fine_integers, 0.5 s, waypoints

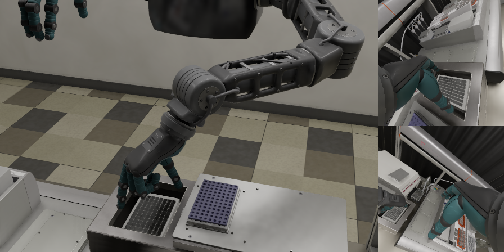R 632 -71 1387, 0 0 -100, 100 0 0, 96, tips 15 -12 123, 21 106 124, 4 106 125, -13 107 122. L 671 78 1080, 0 4 -100, -70 72 3, 72, tips 15 12 123, 15 -105 124, 6 -43 75, -10 -40 66. Base. Camera 1233 334 1604, -81 -26 -52, -30 96 -1
63200,-7138,138742,-22208,-22204,4,9600,1493,-1204,12306,2112,10565,12424,394,10633,12532,-1256,10669,12163,67097,7817,108046,-11732,28921,584,7184,1459,1240,12285,1525,-10548,12353,612,-4342,7454,-1002,-4010,6617,0,0,0

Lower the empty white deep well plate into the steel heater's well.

63238,-7146,138745,-22214,-22204,3,9600,1492,-1200,12307,2113,10562,12425,393,10631,12533,-1256,10666,12164,67072,7744,118124,-11736,28921,594,7121,1547,1258,12341,1534,-10636,12340,615,-4323,7477,-1012,-4006,6575,25,-5,-1
